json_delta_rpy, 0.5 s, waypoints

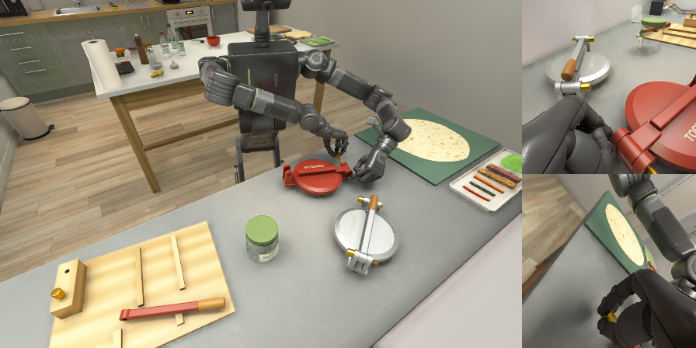R 376 241 995, 22 21 -95, -28 95 14, 8, tips 15 35 124, 24 53 125, 6 63 125, -10 43 56, -22 42 51. L 497 258 976, -18 -54 -82, -95 33 -1, 0, tips 21 -44 80, 17 -52 126, 6 -44 74, -10 -40 66, -22 -38 60. Base. Camera 1088 -159 1593, -73 10 -68, 15 99 -1

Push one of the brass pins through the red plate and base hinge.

{"right": {"position": {"x": 29.4, "y": -4.8, "z": 2.2}, "rotation": {"roll": 1.8, "pitch": 1.5, "yaw": -8.6}, "grip": 0.00, "thumb": {"thumb_x": -0.7, "thumb_y": 10.9, "thumb_z": -3.5}, "index": {"index_x": -0.9, "index_y": -3.6, "index_z": -1.6}, "middle": {"middle_x": -0.6, "middle_y": -9.5, "middle_z": -3.3}, "ring": {"ring_x": -0.2, "ring_y": 0.3, "ring_z": -0.3}, "little": {"little_x": 0.5, "little_y": -0.3, "little_z": 0.2}}, "left": {"position": {"x": -8.0, "y": 1.9, "z": -1.6}, "rotation": {"roll": 0.1, "pitch": 0.3, "yaw": -0.2}, "thumb": {"thumb_x": 0.7, "thumb_y": -0.9, "thumb_z": 0.7}, "index": {"index_x": 0.2, "index_y": 6.8, "index_z": -2.4}, "middle": {"middle_x": 0.0, "middle_y": 0.0, "middle_z": -0.1}, "ring": {"ring_x": 0.0, "ring_y": 0.0, "ring_z": -0.1}, "little": {"little_x": 0.0, "little_y": 0.0, "little_z": -0.1}}, "base": {"forward": 0.0, "left": 0.1, "turn_left": 0.0}}
